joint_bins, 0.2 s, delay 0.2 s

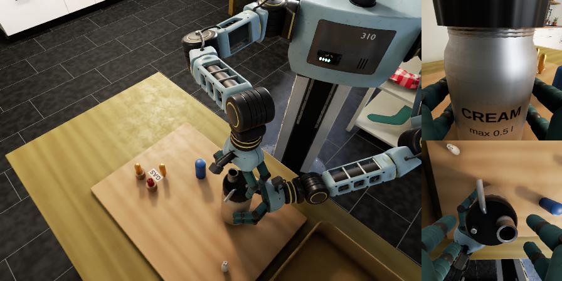R joints 90 34 -75 76 -94 105 -19, 554 -195 217, 0 0 -100, -49 -87 0, 79, tips 19 -48 131, 19 47 131, -19 48 131, -19 -47 131. L joints 55 7 -88 65 -133 -11 -78, 554 -198 78, 44 -89 -10, -90 -44 1, 70, tips 19 42 131, 19 -45 131, -19 -45 131, -19 42 131. Torso joints 689. Base. Camera 913 -150 793, -59 -19 -78, -31 95 0

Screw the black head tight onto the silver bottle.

123 130 126 130 126 122 97 180 128 128 128 128 128 128 128 128 128 128 128 128 128 128 128 128 128 128 128 126 128 128 128 128 128 128 128 128 128 128 128 128 128 128 128 128
